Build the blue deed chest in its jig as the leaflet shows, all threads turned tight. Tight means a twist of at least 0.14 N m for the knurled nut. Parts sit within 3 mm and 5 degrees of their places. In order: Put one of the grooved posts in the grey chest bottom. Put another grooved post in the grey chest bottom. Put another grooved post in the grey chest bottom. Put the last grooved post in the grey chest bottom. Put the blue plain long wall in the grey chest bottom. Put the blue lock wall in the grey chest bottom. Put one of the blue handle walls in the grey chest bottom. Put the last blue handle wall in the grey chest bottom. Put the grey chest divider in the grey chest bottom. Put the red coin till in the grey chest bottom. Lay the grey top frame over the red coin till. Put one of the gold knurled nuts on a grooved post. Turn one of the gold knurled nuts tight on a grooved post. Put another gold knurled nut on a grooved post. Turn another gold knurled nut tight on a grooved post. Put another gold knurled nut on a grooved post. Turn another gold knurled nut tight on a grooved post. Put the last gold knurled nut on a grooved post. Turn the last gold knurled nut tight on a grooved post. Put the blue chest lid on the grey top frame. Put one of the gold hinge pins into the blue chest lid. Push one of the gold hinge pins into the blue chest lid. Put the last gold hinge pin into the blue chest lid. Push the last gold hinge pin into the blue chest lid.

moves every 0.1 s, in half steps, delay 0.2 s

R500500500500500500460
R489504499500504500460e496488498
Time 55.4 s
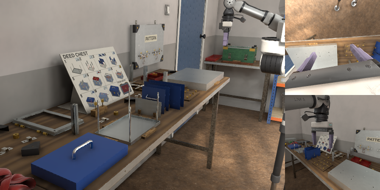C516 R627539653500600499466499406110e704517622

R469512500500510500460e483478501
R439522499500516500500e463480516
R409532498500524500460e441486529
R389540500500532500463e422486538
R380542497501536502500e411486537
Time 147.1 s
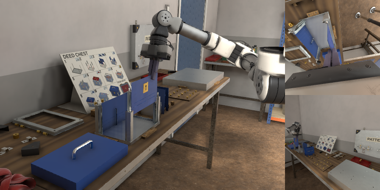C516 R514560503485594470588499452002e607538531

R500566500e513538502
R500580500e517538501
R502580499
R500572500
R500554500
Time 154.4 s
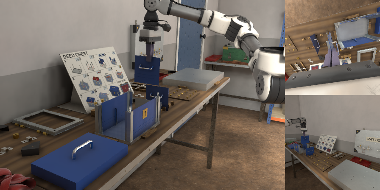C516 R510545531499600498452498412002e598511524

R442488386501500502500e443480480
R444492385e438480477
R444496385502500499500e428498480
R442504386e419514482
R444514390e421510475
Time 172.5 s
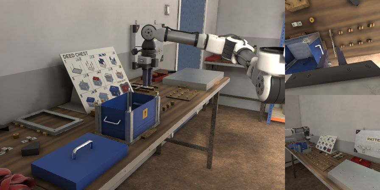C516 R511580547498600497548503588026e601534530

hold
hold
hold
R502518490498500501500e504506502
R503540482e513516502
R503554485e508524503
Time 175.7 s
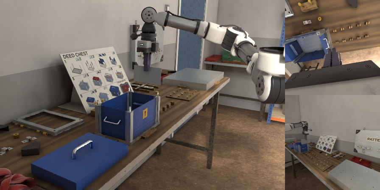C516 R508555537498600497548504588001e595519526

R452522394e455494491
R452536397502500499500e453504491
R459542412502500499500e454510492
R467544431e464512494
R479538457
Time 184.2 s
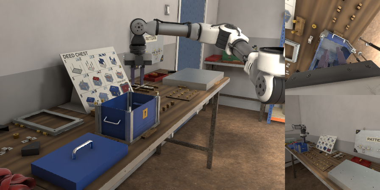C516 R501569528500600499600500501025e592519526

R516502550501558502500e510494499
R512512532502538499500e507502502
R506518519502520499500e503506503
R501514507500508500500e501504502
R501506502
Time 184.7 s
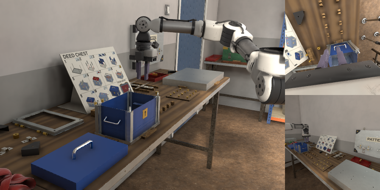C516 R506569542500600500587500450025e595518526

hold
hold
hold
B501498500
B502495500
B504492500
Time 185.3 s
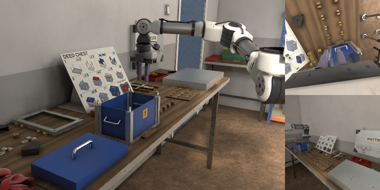C516 R506571542500600500586500449025e595518526

B505489500
B506485500
B507482500
B509479500
B511477500
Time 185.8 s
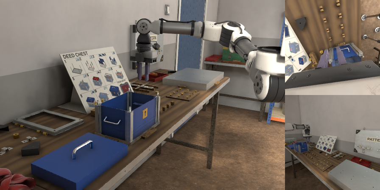C516 R507571548500600500586500449025e596518533

B512474499
B512472499
B513469500
B514467500
B516464500
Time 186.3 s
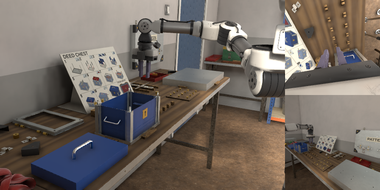C516 R508571564500600500586500449025e598518549

B517462500
B517461500
B517460499
B518458499
B519457500
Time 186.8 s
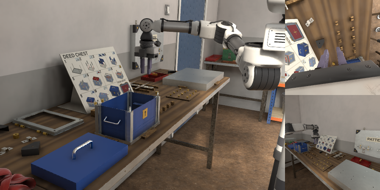C516 R510571586500600500586500449025e600518572

B519456500
B519455499
B520455499
B520455500
B520455500
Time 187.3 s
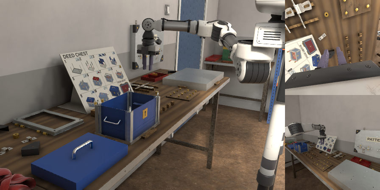C516 R513570612500600500586500448025e602518598

B519455500
B519456499
B519457499
B519457500
B518458500
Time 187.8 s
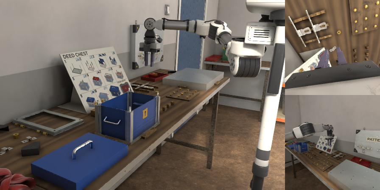C516 R516571639500600500586500448025e605518625

B517460500
B517462499
B516464500
B515465500
B514467500
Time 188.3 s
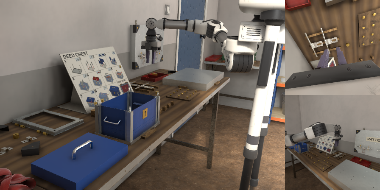C516 R518571663500600500586500448025e607518648

B513470499
B512473499
B511475500
B510478500
B509481500
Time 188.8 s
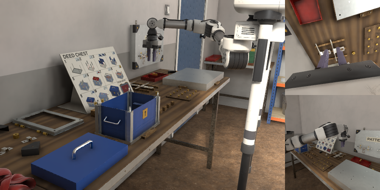C516 R520571681500600500585500448025e609518666

B507484500
B505487500
B504490500
B503493500
hold
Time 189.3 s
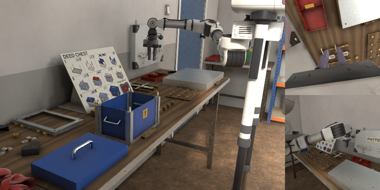C516 R521571691500600499585500448025e610518675

hold
hold
hold
hold
R505506512500512500510
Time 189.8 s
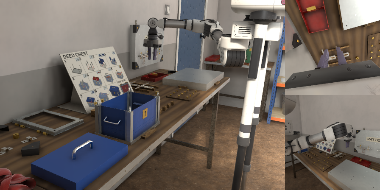C516 R521571692500600500585500448025e610518675

R508510525500528500500
R514520544500548500500
R518526558500564500500e504506502
R523530570500574500500e503508503
R524530574500578500500e500510503
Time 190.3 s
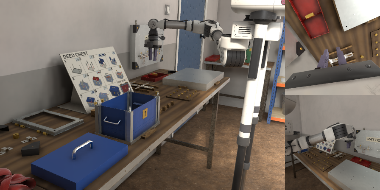C516 R523574699500600499569500427036e611520676

R524534574500580500500e495514504
R522534576502582499500e490518503
R522534576503582500500e488520505
R523532573501580502500e485520505
R520528564500570500500e481522503
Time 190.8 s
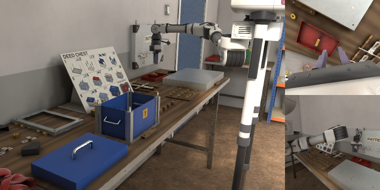C516 R529583720500600499500499400035e609524677

R517524554500558500500e480518501
R512518539502542499500e484514500
R508510525502528499500
R505506512500514500500
hold
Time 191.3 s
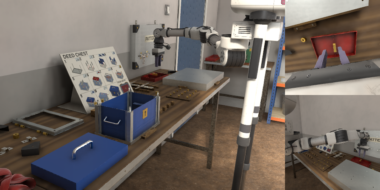C516 R533589734500600500448500414035e604529678

hold
hold
R487512498
R475526495
R471538493501498502500
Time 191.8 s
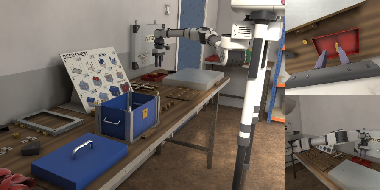C516 R533590735500600499445499417035e603530678

R476542494
R486546496
R496548498
R501542502e497514503
R501528502
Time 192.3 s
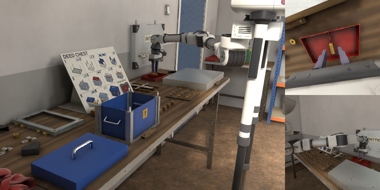C516 R528602734499600500446500416035e600536678

R500512500
hold
R500500500
hold
R500500500500500500464
R500500500
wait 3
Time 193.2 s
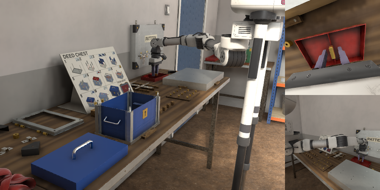C516 R528606734499600500446500416035e600537678

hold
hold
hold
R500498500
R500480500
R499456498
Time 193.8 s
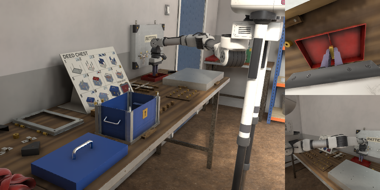C516 R528606734499600500446500416011e600537678

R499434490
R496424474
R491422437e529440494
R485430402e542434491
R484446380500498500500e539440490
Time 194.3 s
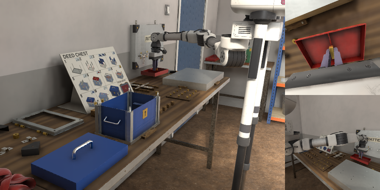C516 R527591730499600500446500416011e604527677

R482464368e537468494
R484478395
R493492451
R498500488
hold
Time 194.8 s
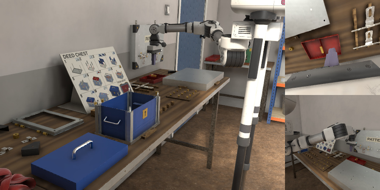C516 R524580701499600501446500416000e611518676

hold
R507510520500500500536
R515520542
R522532566499502498500
R524536577e494530508
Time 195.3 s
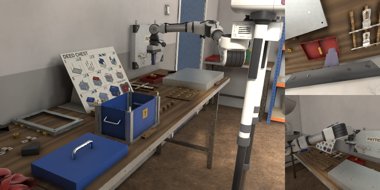C516 R525582703499600500446500416000e612521676

R520532564e492522506
R514520544500502500500
R507510520
hold
hold
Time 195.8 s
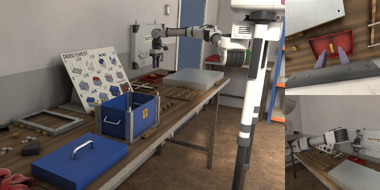C516 R529589719500600499445499417036e610527678

R501498502
R500502503
R492514506
R485528510
R485542510
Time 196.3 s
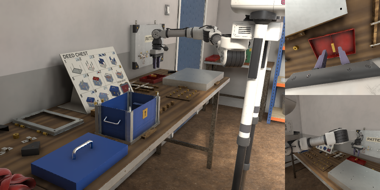C516 R529590720500600500445500417036e609527678

R487548509
R491550505e488522502
R497548503
R500538500
R500526500500498500500
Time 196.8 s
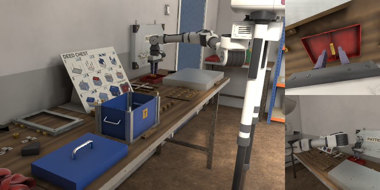C516 R526602722500600500445500417036e605534679

R500512500
hold
hold
hold
R500500500500500500464
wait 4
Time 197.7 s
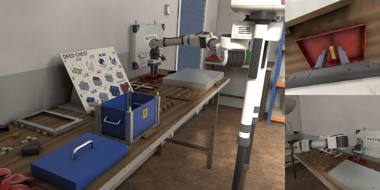C516 R526606722500600500446500416036e605536679

hold
hold
hold
R500490500
R500470500
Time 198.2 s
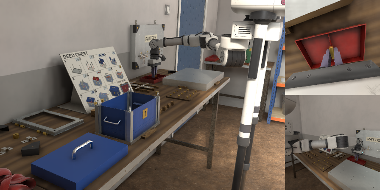C516 R526606722500600500445500416011e605536679

R499448496
R498432488e506460492
R496424464e511448491
R492424428e522444489
R484436398e527448488
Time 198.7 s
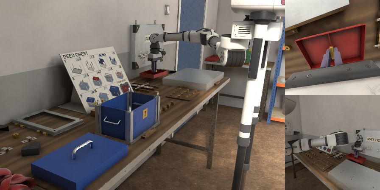C516 R526592718500600500445500416011e607528678

R483452381
R482464374500498500500e517482496
R482472371e509494498
R481476369e497510503
R481478369e484504500
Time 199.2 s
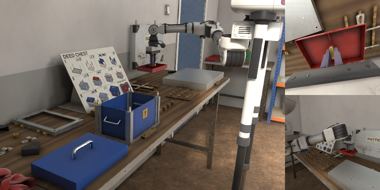C516 R522580687500600501446500416011e612519676

R481480367498498501500e476488494
R481480367e468492493
R479480368e455510496
R481482369e444502490
R481480369499498498500e442484481
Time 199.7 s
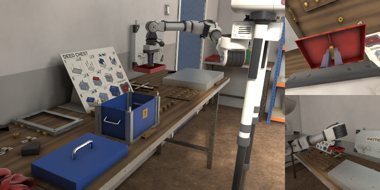C516 R517574651500600501447500415011e605519675

R482480368e432492479
R482480368498498501500e424508478
R481480369e420502471
R481480369e418482457
R481480369500498500500e413490450
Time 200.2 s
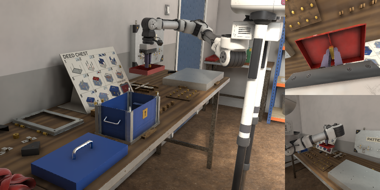C516 R512569615500600500448500415011e585518669

R482480371e406508446
R482482371e411500436
R482480368e420484424
R482480368498498501500e424482417
R482480371e429482411
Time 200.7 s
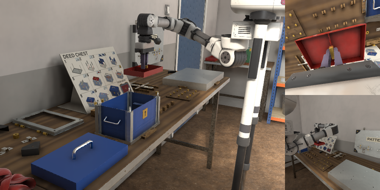C516 R508564580500600501449501414011e561516652

R482480371e425502403
R482482371500498500500e427516396
R481486369e439506389
R482492371e452496386
R483498370498498501500e461500383
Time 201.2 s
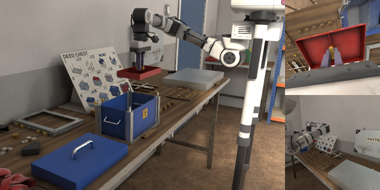C516 R503560544501600501450501413011e542515624

R484514382e470508394
R485532405e477518414
R489540438e485522445
R494538471e491520477
R498528494e495512497
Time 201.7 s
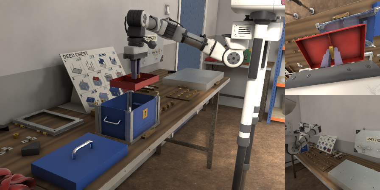C516 R499565516500600501451501413011e535518598

R500512500
hold
hold
R493498482
R487500464
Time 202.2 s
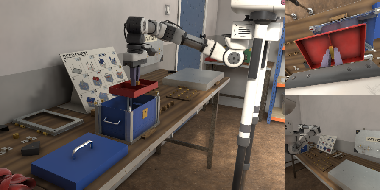C516 R499569515500600500451500413011e534520598

R482504447500498500500
R479508444500498500500
R486520459
R493534480e497514481
R498542494e496514498
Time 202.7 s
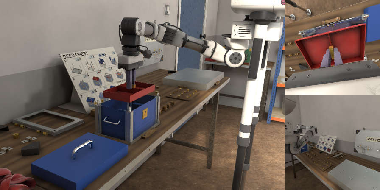C516 R495571503501600500452501413011e533523584

R500546500e495518507
R500548500e494522505
R500548500e494522502
R500536500
R501522502
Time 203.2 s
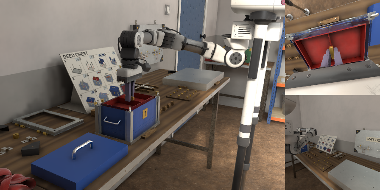C516 R495584502500600500451500413011e531529585

R501512502
hold
hold
R500500500
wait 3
R500500500500500500524
hold
hold
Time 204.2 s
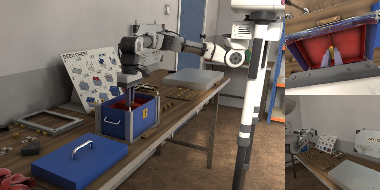C516 R495587502500600500451500413011e531530585

hold
hold
hold
R500494500
R500478500
R500456503
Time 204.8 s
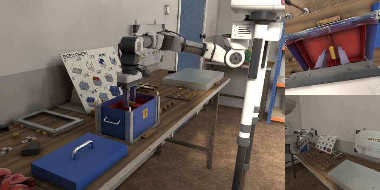C516 R495587502500600500451500413035e531530585

R503434513
R506424537e509458529
R508430572e512456566
R515448600e515466598
R516468618e519480615
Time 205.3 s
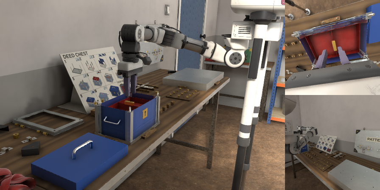C516 R495572508500600500451500413035e533522593

R513490623e525494618
R504510625e529504614
R491532618499500498500e529516602
R473554604e521528577
R461568583
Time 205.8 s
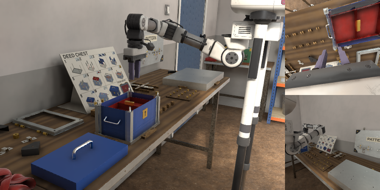C516 R498568540500600499451499413035e540520623

R458570559
R461560538
R471544522
R481526511
hold
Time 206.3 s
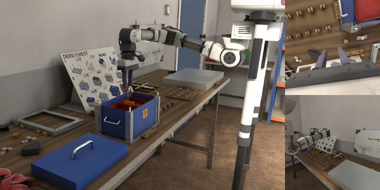C516 R488584557500600499451499413035e541530631

R498502501
hold
hold
hold
B500502500
B500506500
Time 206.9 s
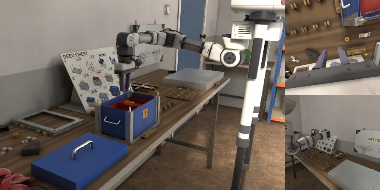C516 R486586558500600499451499413035e541531631

B500509500
B500512500
B500515500
B500518500
B500521500
